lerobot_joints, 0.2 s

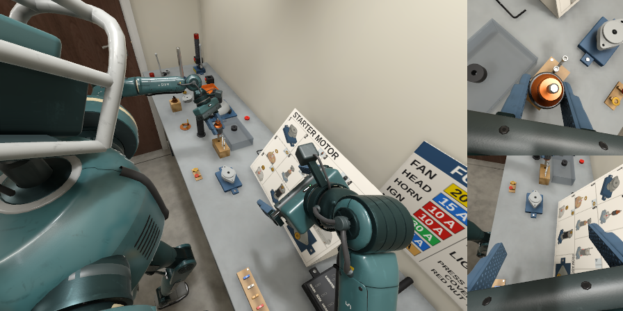R joints 63 35 -33 115 -83 88 -41, 408 -53 314, 6 75 -66, 91 23 34, 110. L joints -20 80 17 100 -72 67 -56, 417 418 112, 31 -47 -82, -84 -54 -1, 39. Torso joints 412. Base. Camera 201 -253 673, 28 64 -71, 93 -37 3
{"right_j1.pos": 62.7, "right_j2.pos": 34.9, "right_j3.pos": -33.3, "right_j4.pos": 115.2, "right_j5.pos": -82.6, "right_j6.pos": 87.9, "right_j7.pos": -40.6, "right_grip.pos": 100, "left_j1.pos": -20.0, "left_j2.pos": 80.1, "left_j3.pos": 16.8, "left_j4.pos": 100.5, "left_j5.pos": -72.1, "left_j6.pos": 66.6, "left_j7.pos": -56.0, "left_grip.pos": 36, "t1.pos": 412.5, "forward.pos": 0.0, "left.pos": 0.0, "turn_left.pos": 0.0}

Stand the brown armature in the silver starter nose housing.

{"right_j1.pos": 62.7, "right_j2.pos": 35.0, "right_j3.pos": -33.2, "right_j4.pos": 115.2, "right_j5.pos": -82.5, "right_j6.pos": 87.9, "right_j7.pos": -40.7, "right_grip.pos": 100, "left_j1.pos": -26.1, "left_j2.pos": 71.9, "left_j3.pos": 29.2, "left_j4.pos": 108.1, "left_j5.pos": -79.1, "left_j6.pos": 73.2, "left_j7.pos": -49.7, "left_grip.pos": 0, "t1.pos": 412.2, "forward.pos": 0.0, "left.pos": 0.0, "turn_left.pos": 0.0}
